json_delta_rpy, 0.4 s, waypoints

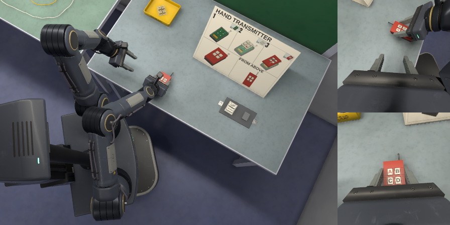R 382 323 26, 47 49 -73, 71 -71 -2, 56. L 250 407 108, 53 -25 -81, -42 -91 0, 55. Base. Camera 308 -131 1348, 5 21 -98, 98 -21 0

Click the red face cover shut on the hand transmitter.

{"right": {"position": {"x": 0.2, "y": 0.0, "z": -2.8}, "rotation": {"roll": 0.1, "pitch": -0.1, "yaw": 0.0}, "grip": 0.68}, "left": {"position": {"x": 0.0, "y": -0.1, "z": 0.0}, "rotation": {"roll": 0.0, "pitch": -0.2, "yaw": -0.3}}, "base": {"forward": 0.2, "left": 0.2, "turn_left": -0.1}}
